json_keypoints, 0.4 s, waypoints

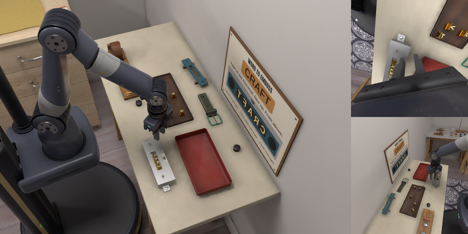R 386 -158 77, 0 0 -100, 85 52 0, 26. Base. Camera 116 -862 1117, 27 56 -78, 90 -44 0
{"arm": {"points": [386.3, -157.9, 196.7, 366.5, -170.0, 76.8, 405.5, -146.2, 76.6]}, "base": [0.0, 0.0, 0.000]}

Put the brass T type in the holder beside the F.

{"arm": {"points": [412.4, -126.2, 196.7, 401.7, -146.6, 76.8, 423.2, -106.3, 76.7]}, "base": [-0.1, 0.0, 0.000]}
